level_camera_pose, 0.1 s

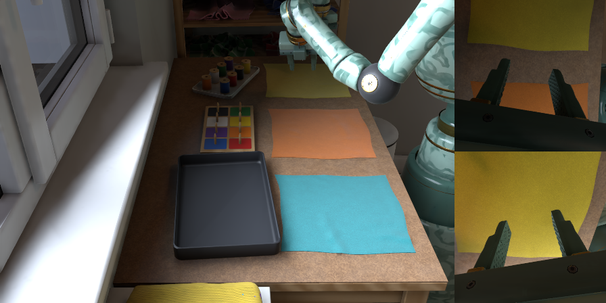R 265 617 1533, 0 100 0, 97 0 24, 52. L 200 587 1347, 16 88 45, 97 -8 -21, 50. Base. Camera 715, -1 54 84, 100 3 0
R566654633500600500597500524052 L550647587516588545597492479050 B500500500

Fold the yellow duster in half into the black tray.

R565655640500600500599500515052 L552650592511594533598494483050
